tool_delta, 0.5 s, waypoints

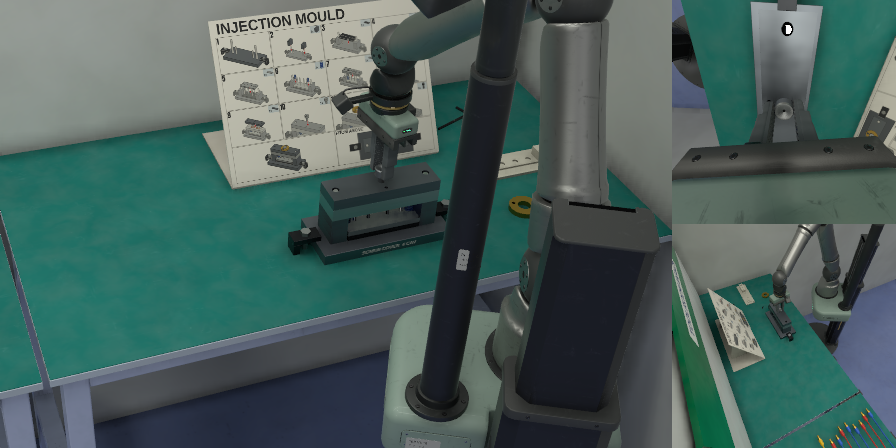R 146 1033 1510, 0 100 1, -51 -1 86, 23. Base. Camera 1173, 4 61 79, 100 -7 0

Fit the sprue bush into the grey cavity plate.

R500499511500500420477
